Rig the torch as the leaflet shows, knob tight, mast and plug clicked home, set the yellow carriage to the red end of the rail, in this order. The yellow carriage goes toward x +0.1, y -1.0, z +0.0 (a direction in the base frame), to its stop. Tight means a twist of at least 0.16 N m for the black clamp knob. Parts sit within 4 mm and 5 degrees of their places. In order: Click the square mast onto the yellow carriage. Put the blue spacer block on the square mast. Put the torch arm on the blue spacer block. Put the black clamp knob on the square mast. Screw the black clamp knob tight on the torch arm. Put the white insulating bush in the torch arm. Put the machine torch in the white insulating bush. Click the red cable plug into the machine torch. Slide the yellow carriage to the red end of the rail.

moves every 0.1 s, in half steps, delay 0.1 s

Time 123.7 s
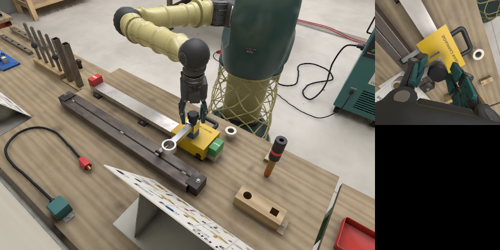C545 R506646406501600500600499507054e441607505

hold
hold
R500500500500502500500
R500500500500534500500
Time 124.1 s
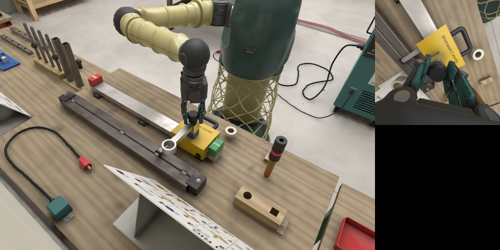C545 R506646406501600500600499508039e441607506

R500500500500576500500
R500500500500598500500e499492504
R500502500500602500500
R502502501500604500500
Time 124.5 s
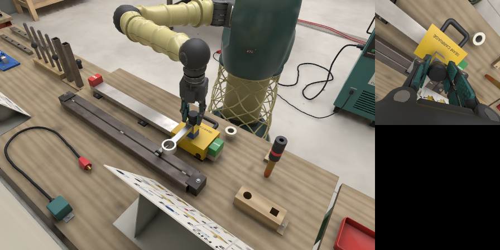C545 R507646406501600499589499454039e441604506

R502502501500604500500e502490501
R502502501500602500500
R502502501500602500500
R502502501500602500500e502490501
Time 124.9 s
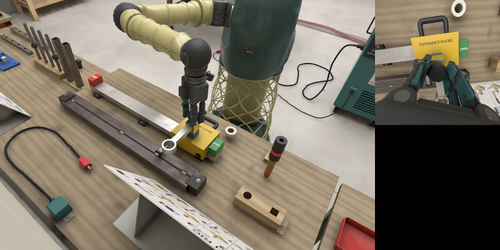C545 R507646406500600499531499405039e442601506

R502502501500602500500
R502502501500602500500
R502502501500602500500
R502502501500604500500e505490497
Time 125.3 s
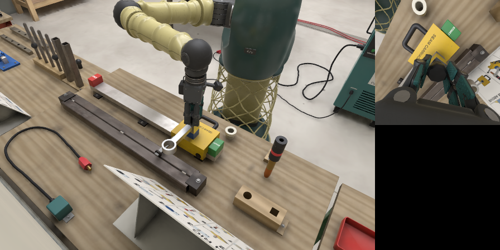C545 R507646406499600500457500410039e442598506

R502502501500604500500
R502502501500602500500
R502502501500602500500e504486499
R502502501500602500500
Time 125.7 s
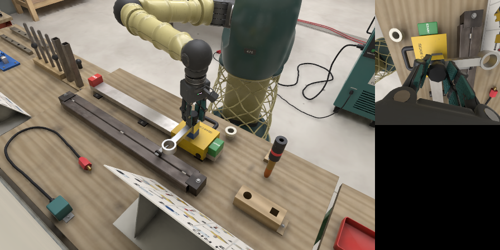C545 R507646406499600501406499466039e443595506

R502502501500604500500
R502502501500604500500e504488499
R502502501500602500500
R500502500500602500500
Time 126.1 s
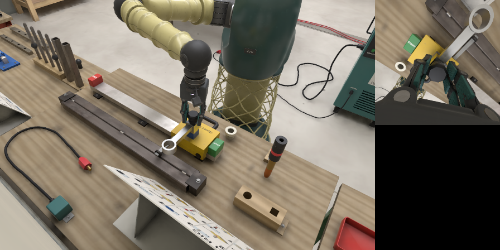C545 R506646406500600502409499541039e444592507

R500502500500602500500
R500502500500604500500e503484503
R500502500500604500500
R500502500500602500500e503484503
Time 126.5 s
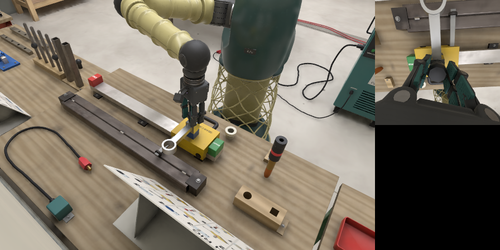C545 R506646406501600502463499593039e445588508

R500502500500602500500
R500502500500602500500
R500502500500602500500e505480506
R500502500500590500500
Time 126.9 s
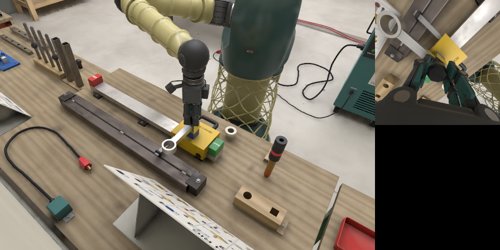C545 R506646406502600501538499593039e445583509

R500502500500552500500
hold
R501502498500502500500
hold
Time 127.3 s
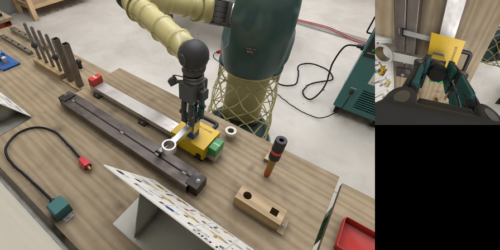C545 R506646406502600500565498576039e446582510

hold
R500500500500500500500
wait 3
R500500500500500500516
hold
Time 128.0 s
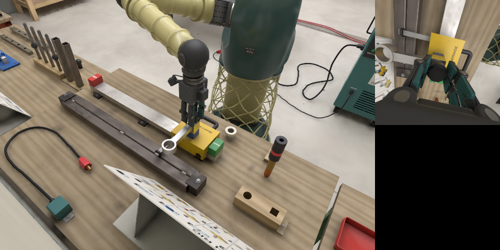C545 R506646406502600500566498575040e446581510

hold
hold
R502500499500492500500
R502500499500456500500
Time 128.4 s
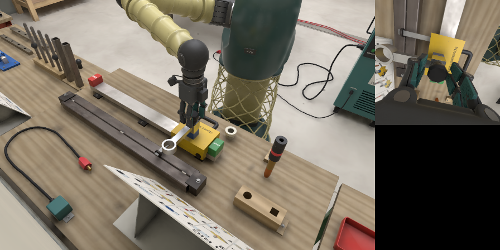C545 R506646406502600500564498577055e446582510

R501500498500420500500
R500500500500402500500e494526492
R500500500500398500500
R502502499500398500500
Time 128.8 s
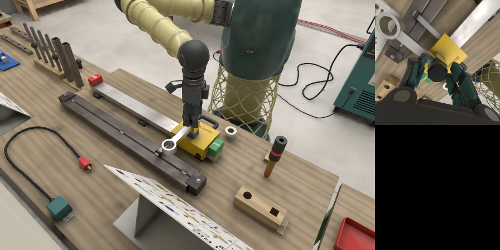C545 R506646406502600501503499600055e445586508

R502500499500398500500
R502500499500398500500e498522493
R502500501500398500500
R502500501500396500500
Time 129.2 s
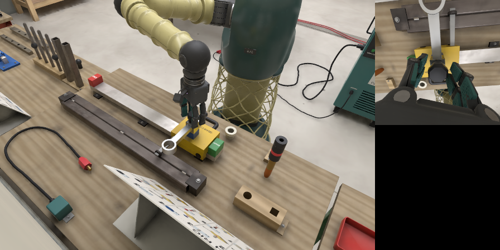C545 R507646406501600502432499574055e444590507

R502498501500396500500e498520493
R504498501500398500500
R502502501500398500500
R502500501500398500500
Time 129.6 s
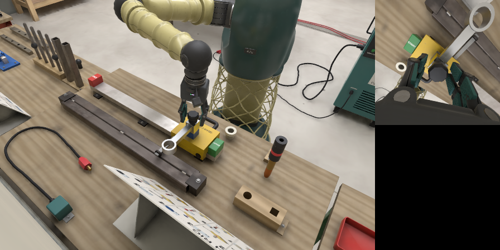C545 R507646406499600502400499505055e444594506

R502500501500398500500e497518497
R502500501500398500500
R499500502500398500500
R501498502500398500500e496516499
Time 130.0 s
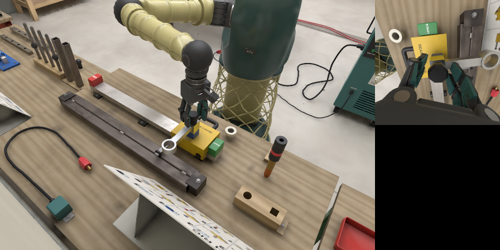C545 R507646406499600501424500434055e443597506

R501498502500398500500
R502500501499398502500
R500502500500398500500e496516499
R502500501500398500500
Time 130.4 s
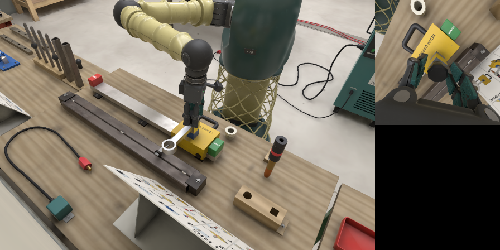C545 R507646406499600499491499400055e442600506

R499500502500398500500
R499498502500398500500e496516501
R500500500500398500500
R500502500500398500500
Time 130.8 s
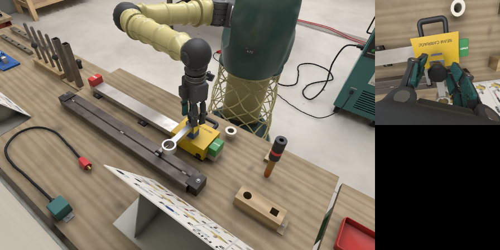C545 R507646406500600499563499422055e441603506

R500498500500398500500e499514498
R500498500500398500500
R500500500499396502500
R500500500499416502500
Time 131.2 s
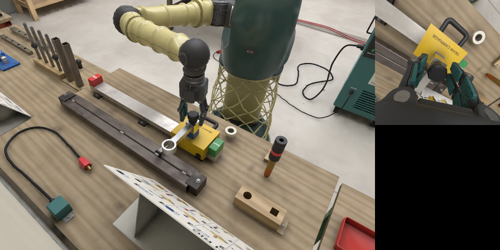C545 R506646406501600499599499488055e441606506

R500500500500458500500
hold
hold
R502498501500500500500
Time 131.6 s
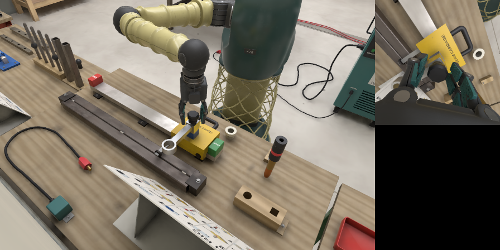C545 R506646406502600499600498506055e441606506

R502498501
hold
hold
R500500500500500500472
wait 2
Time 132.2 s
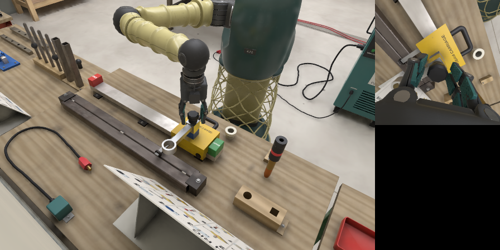C545 R506646406502600499600498507051e441606506

hold
R500500500500504500500
R502500501500538500500e500500500
R502502501500578500500
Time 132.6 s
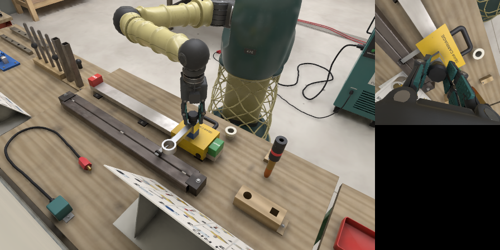C545 R506646406502600499600498502038e441606506

R502502501500600500500e499494502
R502502501500604500500
R502502501500602500500
R502502501498602499500
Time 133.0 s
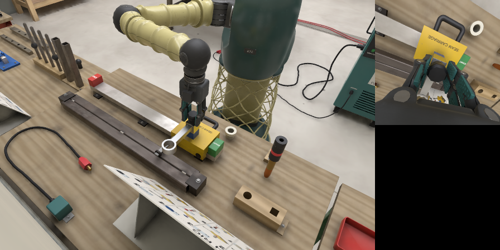C545 R507646406500600498576499435038e441603506

R502502501498602499500e502492501
R502502501500602500500
R502502501500602500500
R504502501500604500500e505488497
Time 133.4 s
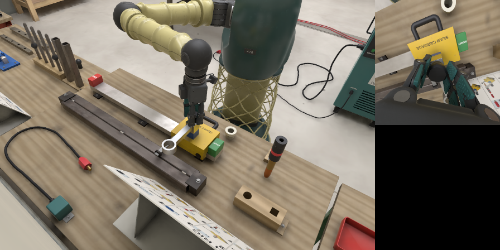C545 R507646406499600499510499401038e442600506

R502502501500604500500
R502502501500602500500
R502502501499602502500e504488499
R502502501499602502500
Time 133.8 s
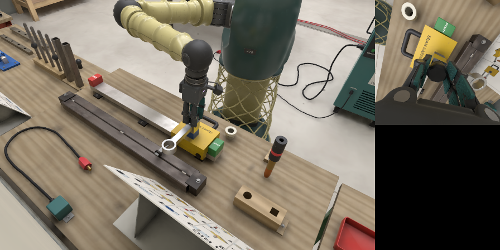C545 R507646406498600500438499422038e443598506

R502502501500602500500
R502502499500602500500
R502502499499604502500e504488499
R502502501499604502500
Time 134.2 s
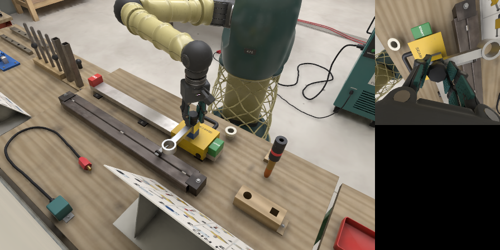C545 R507646406499600502401499487038e444594506

R502502501500602500500
R502502501500602500500
R502502499500602500500e504488501
R502502499500602500500
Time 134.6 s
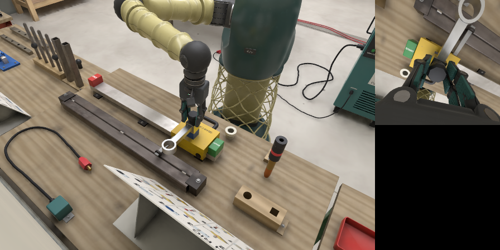C545 R506646406500600503420499560038e444591507

R502502501500602500500
R500502500500602500500e501484504
R500502500500602500500
R500502500500604500500
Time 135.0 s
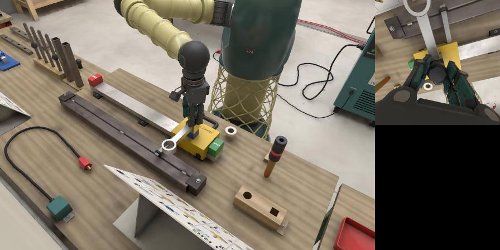C545 R506646406502600502483498599038e444587508

R502502501500604500500e505480506
R502502501500602500500
R500502500500586500500
R500502500500548500500
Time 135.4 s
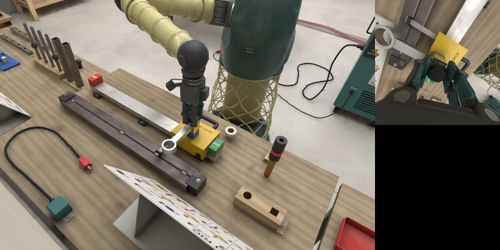C545 R506646406503600500556498583038e445582510

hold
hold
R500500500500500500500
hold
hold
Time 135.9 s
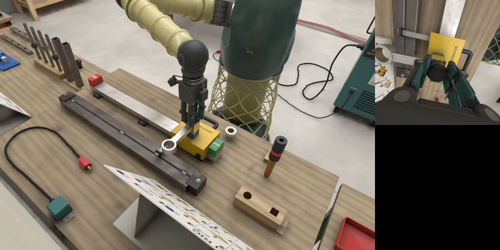C545 R506646406503600500566498575038e445582510

hold
R500500500500500500516
hold
hold
hold
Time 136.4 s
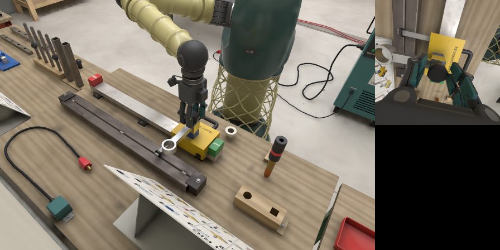C545 R506646406503600500566498575054e445582510

hold
R502500501500474500500
R502500499500434500500
R501502498500410500500
R501502498500402500500e496526491
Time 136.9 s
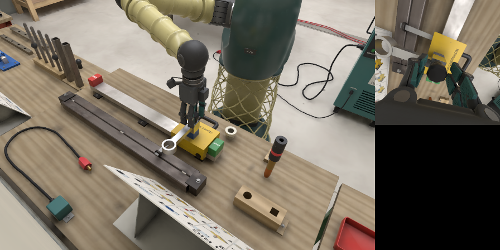C545 R506646406503600501540498592054e445584509

R501500498500398500500
R502498499500396500500
R502500501500398500500e498522491
R502500499500398500500
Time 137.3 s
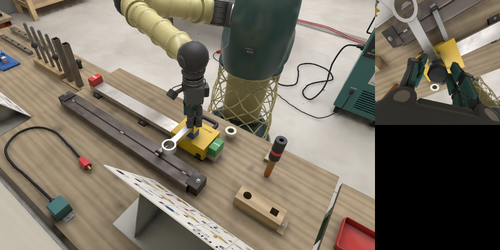C545 R506646406502600503465498594054e445589507

R501500498500398500500
R502500501500396500500e498518493
R504500501500394500500
R504500501500394500500
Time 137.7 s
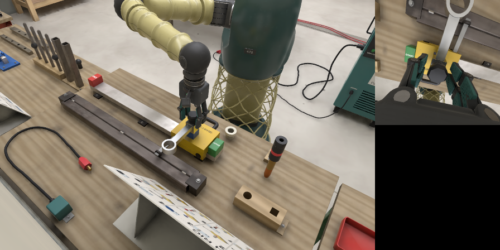C545 R507646406500600503409499542054e444593506

R502500501500396500500e500516494
R502498501500398500500
R502500501500398500500
R502500501500398500500e496516499
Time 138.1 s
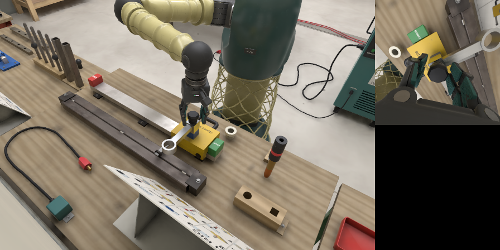C545 R507646406498600502406499467054e444596506

R502500501500398500500
R499500502500398500500
R499498502500398500500e493516502
R501500502500398500500
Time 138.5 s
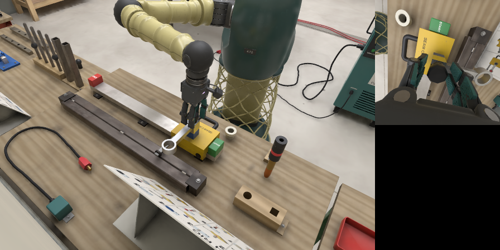C545 R507646406498600500455499411054e442599506

R502502501500398500500
R502500501499398502500e496516501
R499498502499398502500
R500500500500398500500
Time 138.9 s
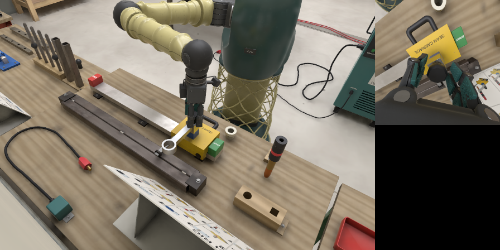C545 R507647406498600498530499405054e441602506

R500500500500398500500
R500500500500398500500e496520499
R500498500500398500500
R500500500500396500500
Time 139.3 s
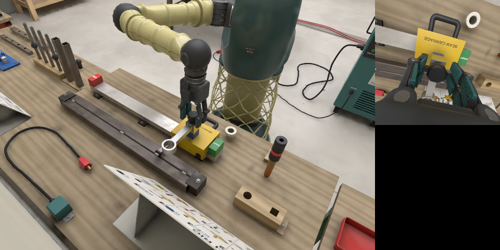C545 R507646406501600497588498452054e440605506

R500500500500404500500
R500500500500440500500
hold
hold
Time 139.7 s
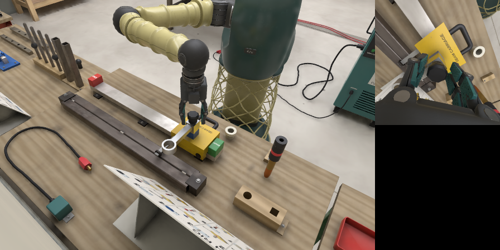C545 R507647406502600498600498506054e440606506

hold
hold
hold
R502498501
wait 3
R502500501500500500472
